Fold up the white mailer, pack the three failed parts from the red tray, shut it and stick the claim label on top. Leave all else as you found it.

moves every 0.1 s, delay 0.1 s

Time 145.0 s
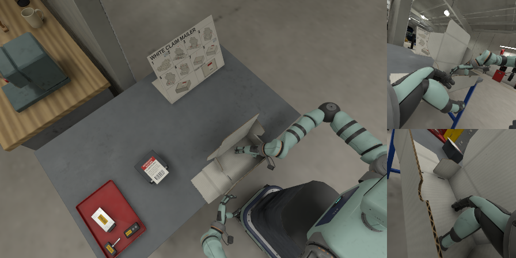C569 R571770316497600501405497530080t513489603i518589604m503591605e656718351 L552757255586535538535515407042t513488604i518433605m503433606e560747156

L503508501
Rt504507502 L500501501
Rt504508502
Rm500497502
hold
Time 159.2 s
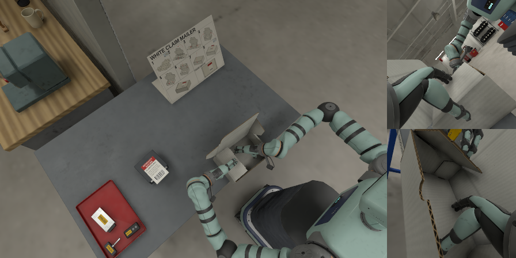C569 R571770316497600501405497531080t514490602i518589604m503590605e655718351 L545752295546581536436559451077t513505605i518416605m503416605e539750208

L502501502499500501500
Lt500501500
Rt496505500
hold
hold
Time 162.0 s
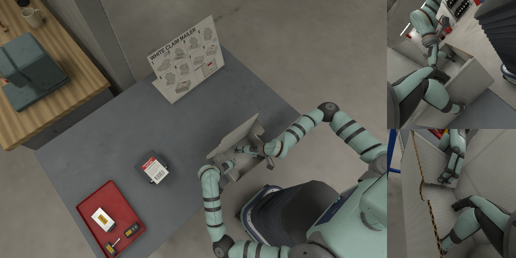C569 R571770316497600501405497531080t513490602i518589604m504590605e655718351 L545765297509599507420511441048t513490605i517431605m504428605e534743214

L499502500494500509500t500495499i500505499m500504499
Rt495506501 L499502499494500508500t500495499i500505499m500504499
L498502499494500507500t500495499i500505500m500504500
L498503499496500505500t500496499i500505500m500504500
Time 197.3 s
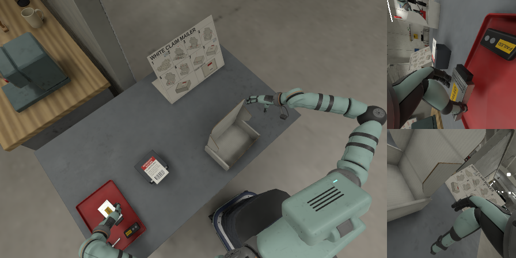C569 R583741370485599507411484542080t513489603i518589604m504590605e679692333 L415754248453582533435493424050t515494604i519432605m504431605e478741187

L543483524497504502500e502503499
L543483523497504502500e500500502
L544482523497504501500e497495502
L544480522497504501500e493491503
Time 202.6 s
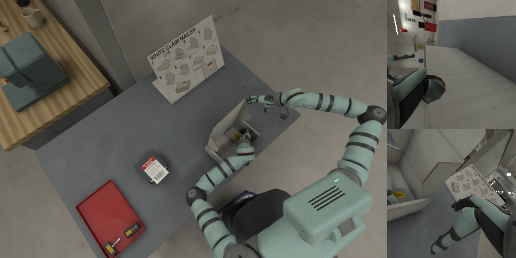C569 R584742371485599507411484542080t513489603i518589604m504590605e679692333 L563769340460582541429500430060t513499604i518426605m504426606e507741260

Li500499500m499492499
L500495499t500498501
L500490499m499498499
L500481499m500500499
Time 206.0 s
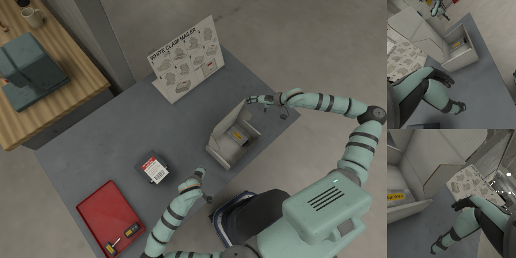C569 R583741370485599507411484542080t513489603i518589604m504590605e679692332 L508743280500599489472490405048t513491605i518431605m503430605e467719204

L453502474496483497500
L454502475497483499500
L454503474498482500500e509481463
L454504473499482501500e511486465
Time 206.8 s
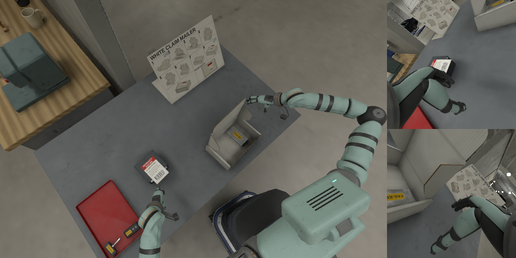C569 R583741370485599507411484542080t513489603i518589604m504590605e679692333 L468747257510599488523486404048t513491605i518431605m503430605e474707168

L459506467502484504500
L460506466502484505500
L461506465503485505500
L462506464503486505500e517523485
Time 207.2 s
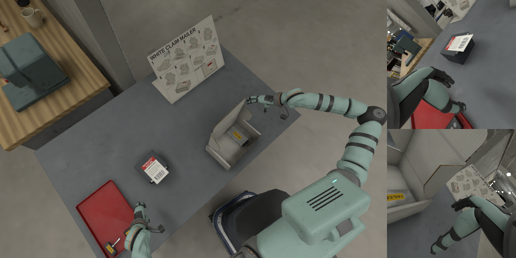C569 R583741370485599507411484542080t513489603i518589604m504590605e679692333 L450751243506600494545492411048t513491605i518431605m503430605e481715158

L463507463503486505500
L467507465503487505500
L480504477502492504500
hold
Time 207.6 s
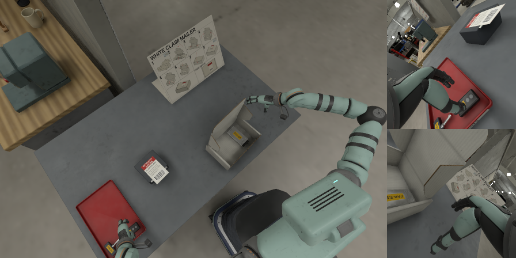C569 R583741370485599507411484542080t513489603i518589604m504590605e679692333 L434754229501600500562500421048t513491605i518431605m503430605e489724151

hold
L501498500
hold
hold
hold
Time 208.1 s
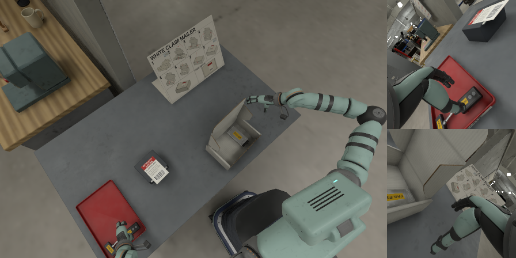C569 R583741370485599507411484542080t513489603i518589604m504590605e679692333 L434754228500600500563500422048t513491605i518431605m503430605e490725151

L501498500
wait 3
L502511500
L502524500
L501526499
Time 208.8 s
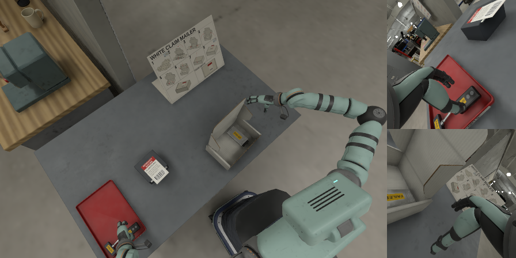C569 R583741370485599507411484542080t513489603i518589604m504590605e679692333 L434758228500600500563500422048t513491605i518431605m503430605e490726151

L501522499
L501516500
L501510499
L501505499
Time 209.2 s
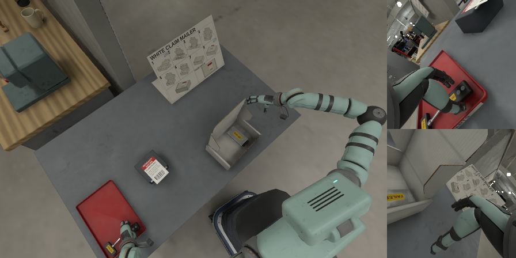C569 R583741370485599507411484542080t513489603i518589604m504590605e679692333 L434767228500600500563500422048t513491605i518431605m503430605e492732152

L501502499
hold
hold
Lt500498500i500503500m500503500
Lt500496500i500505500m500505500
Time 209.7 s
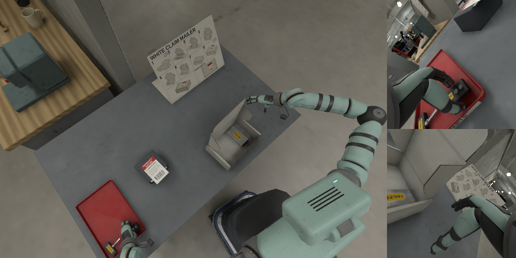C569 R583741370485599507411484542080t513489603i518589604m504590605e679692333 L434769228500600500563500422048t513491605i518431605m503430605e493733152

Lt500496500i500505500m500505500
Lt500496500i500505500m500505500
Lt500496500i500505500m500505500
Lt500496500i500506500m500505500
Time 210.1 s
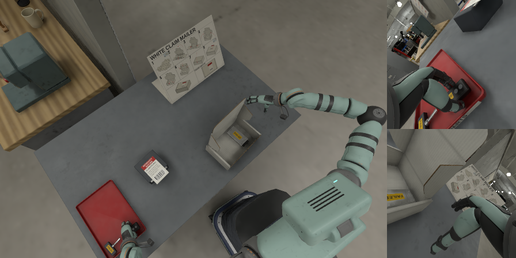C569 R583741370485599507411484542080t513489603i518589604m504590605e679692333 L434769228500600500563500422037t513486605i518437605m503437605e493733152

Lt500495500i500506500m500505500
Lt500499500i500501500m500501500
Lt501485496i500509497m500504498
Lt502471490i499517494m500509496
L501497500t504463485i499523491m500512495
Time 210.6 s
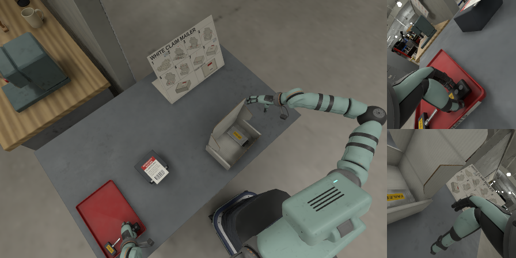C569 R583741370485599507411484542080t513489603i518589604m504590605e679692333 L434769228500600500563500422032t513485605i518440605m503440605e493733152

L501492500e498499502
L501486499t504464486i500525491m501513496e497495501
L501475499e494487499
L501468500e491481499
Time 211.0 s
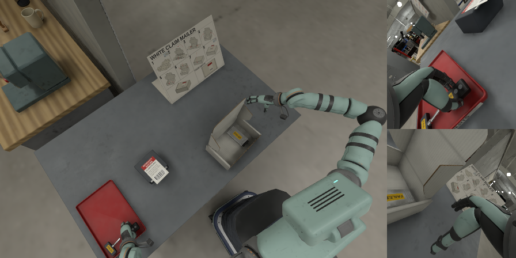C569 R583741370485599507411484542080t513489603i518589604m504590605e679692333 L434766228500600500563500422030t513483604i518441605m503440605e492732152

L501478500e494488500
Le497497502
hold
hold
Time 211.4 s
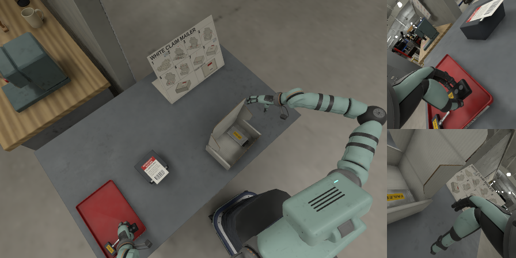C569 R583741370485599507411484542080t513489603i518589604m504590605e679692333 L434757228500600500563500422030t512483604i522442605m505440605e490727151

hold
L517494515496500498500t506463485i495523491m499514495
L533491530492501496500
L539490534491502495500
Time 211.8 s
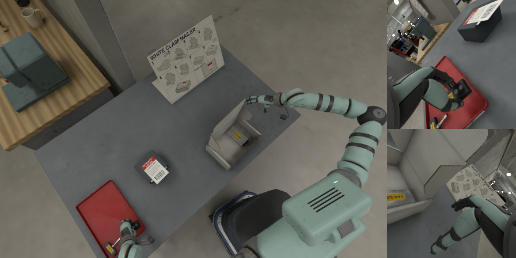C569 R583741370485599507411484542080t513489603i518589604m504590605e679692333 L439756233502600496562496422030t513483604i518441605m504440605e488725152

L540490533492502495500e477468520
L542489530492504496500
L543489528492505496500
L543489526493505495500e481458532
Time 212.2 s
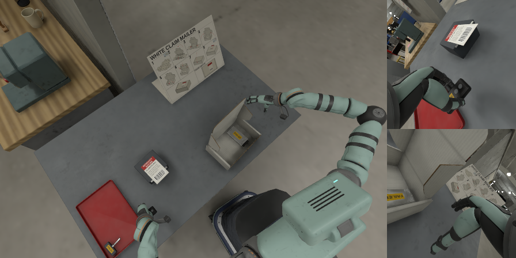C569 R583741370485599507411484542080t513489603i518589604m504590605e679692333 L457753247507598482558481421029t516483605i515441605m503442605e478709160

L542489524494506495500e485467533
L543489522494507496500t501463484m501511496e485490535
Re499503500 L544489522495507497500e484516537
L545488523496508497500e485525541
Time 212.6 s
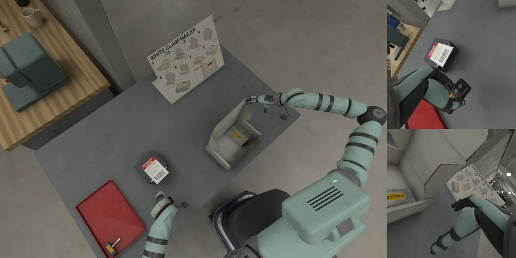C569 R583742370485599507411484542080t513489603i518589604m504590605e679692333 L475749257510595471549470418029t516483604i515441605m503442605e471696175

L547489522496509497500t500464485
L547491522497510497500
L547490522499510497500
L547491522500510498500t499464485
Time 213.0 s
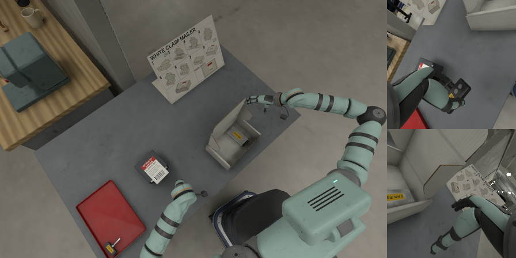C569 R583741370485599507411484542080t513489603i518589604m504590605e679692333 L495745267509593465536464414029t515483604i515441605m503442605e465705194

L546492522501510499500e502510553
L546493523502509499500e505510552
L545494524504509498500e510509551
L543495525506509499500e513510548
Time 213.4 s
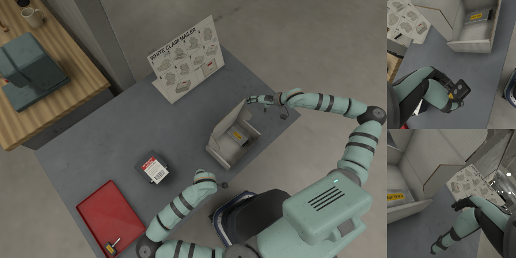C569 R583741370485599507411484542080t513489603i518589604m504590605e679692333 L516742278505594465523465409030t512483604i515441605m503441605e466708218

L542496527507509499500e517512546
L541498529509508499500e521515543
L539499530511508499500e523518538
L536501532512507499500e525523533
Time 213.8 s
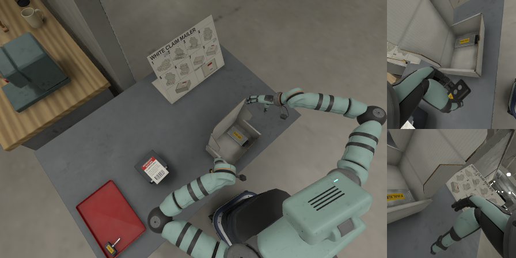C569 R584742371485599507411484542080t513489603i518589604m504590605e679692333 L534741291501597475510475404030t511483604i515441605m503441605e473712239

L534502534513506499500e528526529
L532503536514505499500e529529524
L528505536515504499500e529532519
L512510527510502499500e518530505
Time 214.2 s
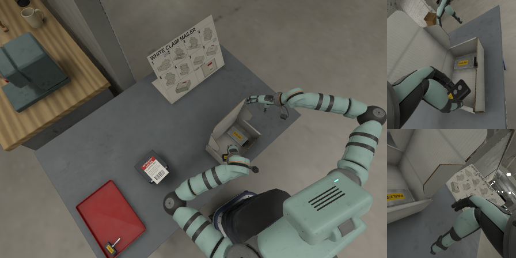C569 R584742371485599507411484542080t513489603i518589604m504590605e679692332 L549743308500600493501493400030t511483604i515441605m503441605e486721254

L495515517505501500500
L489519510
L490522506
L494524503
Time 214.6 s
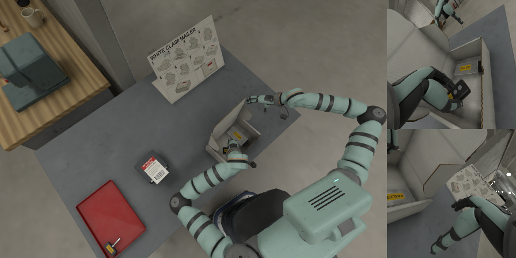C569 R584741370485599507411484542080t513489603i518589604m504590605e679692333 L549751316499600500499500400030t511483604i515441605m503440605e491731254

L497525500
L499525498
L500525498
L499520499
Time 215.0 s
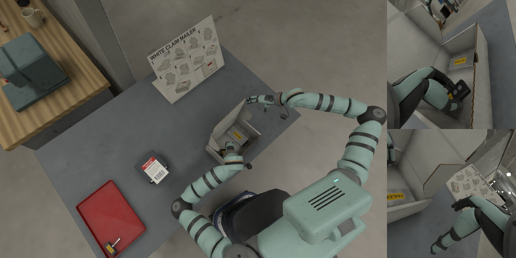C569 R584742371485599507411484542080t513489603i518589604m504590605e680692332 L548762317500600500499500400030t510483604i515441605m503440605e492739249

L499513499
L500507498
L500503499t503470490i502521493m501511496
L500501499t501488498i501508499m500504499
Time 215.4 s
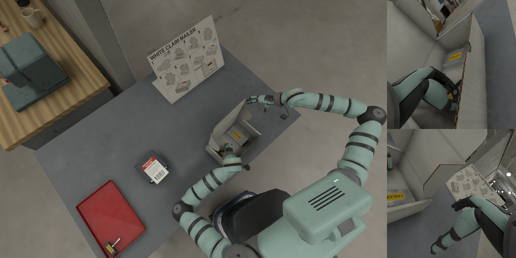C569 R584742371485599507411484542080t513489603i518589604m504590605e679692333 L548768317499600500499500400030t510483604i515441605m503440605e492743246

Lt500501500i499500500m500499500
Lt500501500i498499500
Lt500501500i499498500m500498500
Lt500501500i499498500m500498500
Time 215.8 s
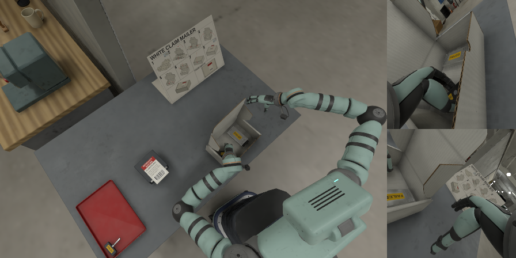C569 R584742371485599507411484542080t513489603i518589604m504590605e679692333 L548769317500600500499500400034t510486604i515439605m503439605e493743246

Lt501504500i500495500m500495500
Lt502507500i501491500m500492500
Lt502504500i502493500m501495500
Li502497500
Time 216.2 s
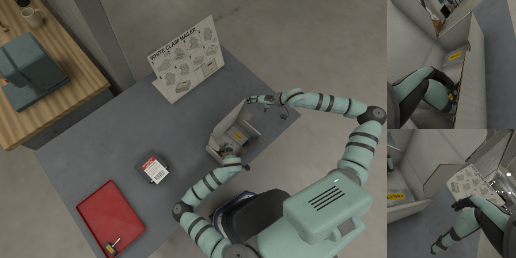C569 R584742371485599507411484542080t513489603i518589604m504590605e679692333 L548769317500600500499500400046t511491605i515432605m503432606e493743246

L500498498t501499500
L500493498i501501500
L500487499
L500476499
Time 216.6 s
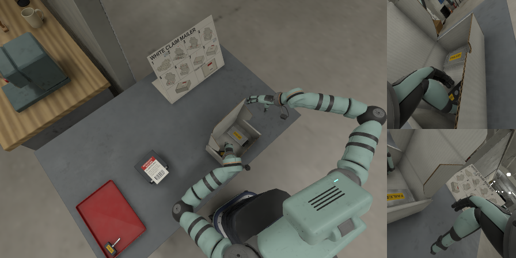C569 R584742371485599507411484542080t513489603i518589604m504590605e679692333 L548767317500600500499500400047t513490604i517431605m504431606e492743246

L500466499
L500459499
L500457499
L500471498
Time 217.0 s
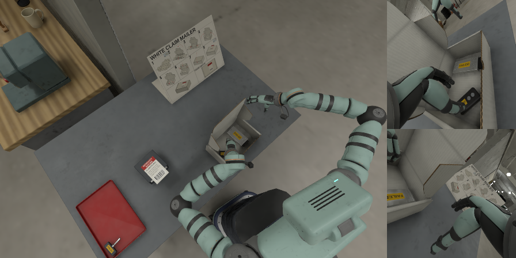C569 R584742371485599507411484542080t513489603i518589604m504590605e679692333 L548752317500600500499500400046t513490604i517432605m504431606e491735251

hold
hold
L499499499
L499498497499499500500t500498500i500502500m500503500
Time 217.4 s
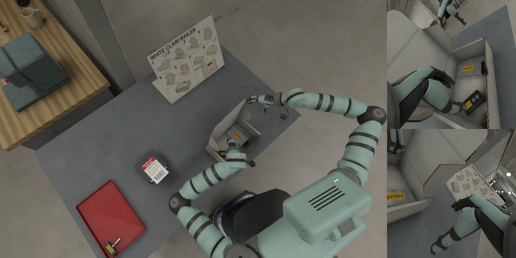C569 R584742371485599507411484542080t513489603i518589604m504590605e679692333 L548748317500600500499500400046t513490604i517432605m504431606e490730254

L493496482493498502500t500497500m500501500
L486494465487496504500t501485498i500509499m500505499
L482492457485494505500t500496500i500504500m500503500
L479491456484493505500t500490499i500507499m500505499
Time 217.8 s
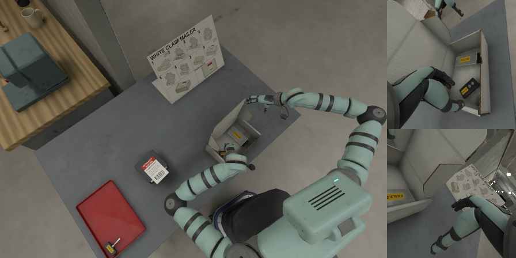C569 R584742371485599507411484542080t513489603i518589604m504590605e680692332 L544746306496599488504488401034t513482604i517437605m504435605e486724253

L476491457483492505500t499504500i500498500m500501500e480461487
L474492458484490505500t500504500e482464483
L472493459485489504500e482466477
L469493460486488504500e482469472
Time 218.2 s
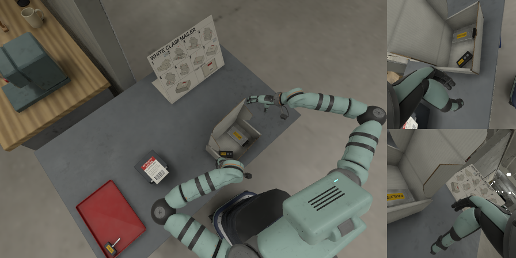C569 R584742371485599507411484542080t513489603i518589604m504590605e680692332 L533743287492593465519467408034t513484604i517437605m504437605e477707246

L465493462488486504500e483474467
L462494464489485503500e484479461
L460495467492484503500e486481456
L459496470494483503500e489486455
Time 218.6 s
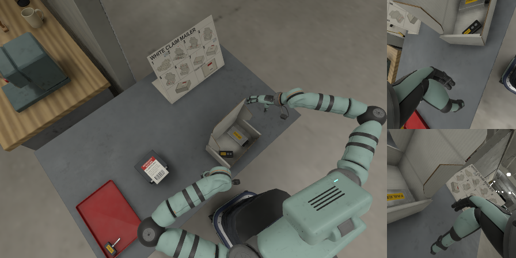C569 R584741371485599507411484542080t513489603i518589604m504590605e680692332 L517741271498586449539454420036t513485604i517436605m504437605e469695231

L459496474496482503500e492489455
L458497477498482503500e496491456
L459498480500482503500e498494457
L460499482501482503500
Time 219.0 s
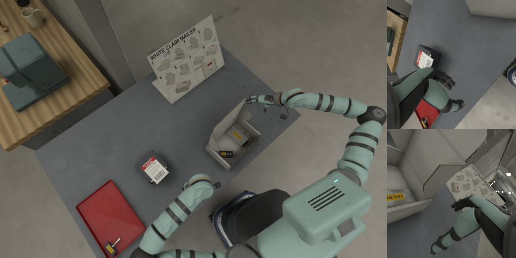C569 R583741370485599507411484542080t513489603i518589604m504590605e680692332 L500740260509584447561453436036t513485604i517436605m504437605e465690210

L461500483502483504500
L462500484503483505500
L464500486504483505500
L466501487505483504500
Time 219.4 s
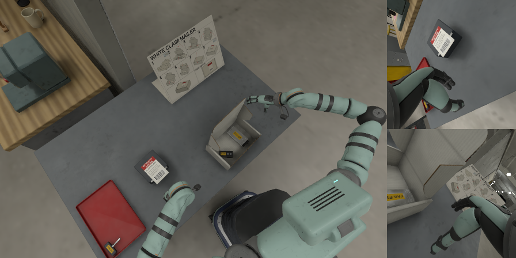C569 R583741370485599507411484542080t513489603i518589604m504590605e679692333 L482740253519587454578459454036t513485604i517436605m504437605e467687193

L466502486505483505500
L467502486505484505500
L468502487505484505500
L469502486505483506500
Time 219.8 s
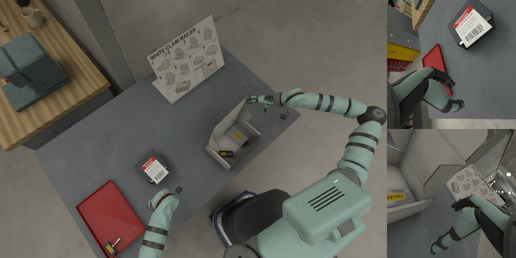C569 R583741370485599507411484542080t513489603i518589604m504590605e679692333 L467742248523591466590467473036t513485604i517436605m504437605e470683183

L471503485505483506500
L471503485504484506500
L472503484504484506500
L473503484504483506500
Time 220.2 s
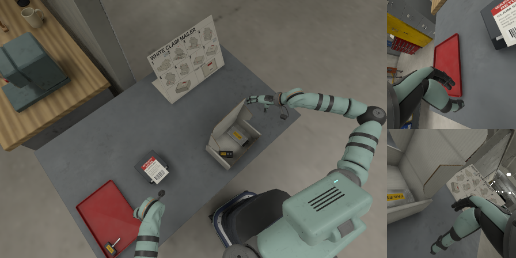C569 R583741370485599507411484542080t513489603i518589604m504590605e679692333 L454744242523595478597476495036t513485604i517436605m504437605e473680177

L473504483504484506500
L473504482503484506500
L475504480503483506500
L476504480503483507500
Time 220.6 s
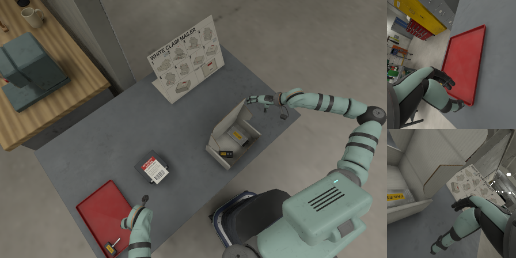C569 R583741370485599507411484542080t513489603i518589604m504590605e679692333 L441747235519598489597483520036t513485604i517436605m504437605e475678174

L476504478502483507500
L476505477502483506500
L477505477502484506500
L478505475501484506500
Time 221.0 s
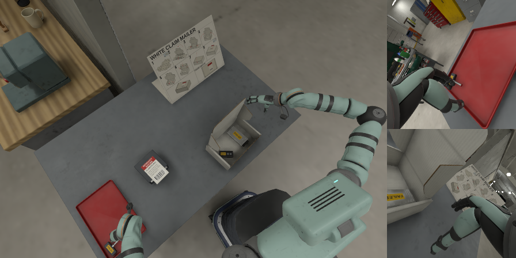C569 R583741370485599507411484542080t513489603i518589604m504590605e679692333 L430749225512599497589491544036t513485604i517436605m504437605e476678173

L479505473500483506500
L479505472500482506500
L479505472500483506500
L481505472500484505500
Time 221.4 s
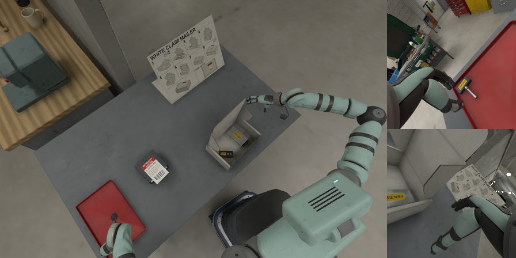C569 R583741370485599507411484542080t513489603i518589604m504590605e679692333 L420752214504600500575497566036t513485604i517436605m504437605e476678172

L488503482500490503500
hold
L501498499499499501500
hold
